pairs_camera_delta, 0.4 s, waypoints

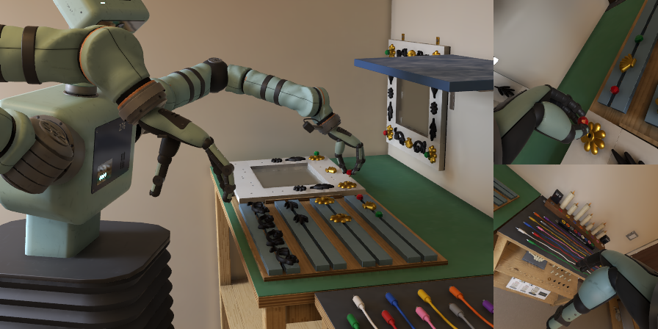R -73 34 821, 3 97 25, 98 2 -21, 81, tips 13 -10 103, 18 89 104, 3 90 105. L 267 14 1624, 4 97 24, -97 -2 24, 9, tips 13 -28 104, 20 -51 105, 5 -49 105. Base. Camera 495, -3 -97 -24

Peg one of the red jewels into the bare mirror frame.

R: position x=+1 y=+0 z=+0 rotation rx=+0.1 ry=+0.0 rz=+0.0 | L: position x=-2 y=+9 z=+20 rotation rx=+0.2 ry=-0.1 rz=+0.2 grip=-9 thumb thumb_x=+1 thumb_y=-8 thumb_z=-2 index index_x=-1 index_y=+3 index_z=-1 middle middle_x=+0 middle_y=+4 middle_z=-1 | base forward=+0 left=+0 turn_left=+0.0
